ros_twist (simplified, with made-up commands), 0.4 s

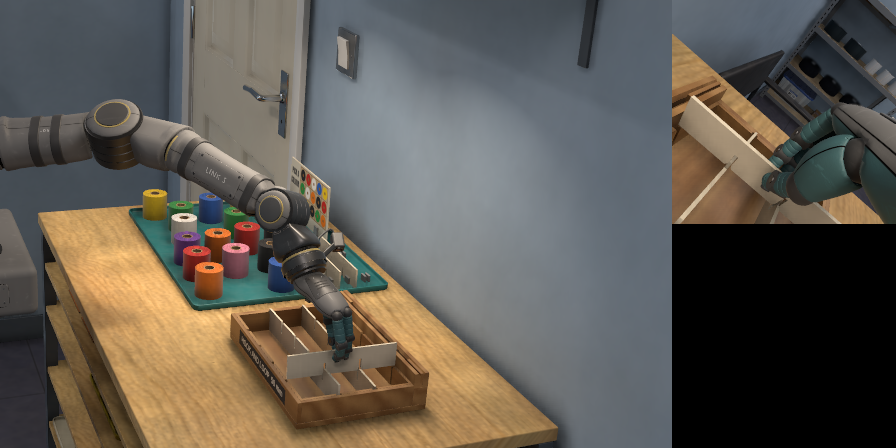R 535 -456 80, 16 -12 -98, 5 -99 13, 0, tips 13 33 104, 17 46 105, 4 45 105. Base. Camera -74 -1741 803, 39 85 -35, 92 -39 7

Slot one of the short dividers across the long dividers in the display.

twist: {linear: {x: 0.000, y: -0.001, z: -0.023}, angular: {x: -0.01, y: 0.01, z: 0.00}}
gripper: {position: 0.000}
thumb: {thumb_x: 0.000, thumb_y: 0.000, thumb_z: 0.000}
index: {index_x: 0.000, index_y: 0.000, index_z: 0.000}
middle: {middle_x: 0.000, middle_y: 0.000, middle_z: 0.000}
cmd_vel: {linear: {x: 0.000, y: 0.000}, angular: {z: 0.000}}
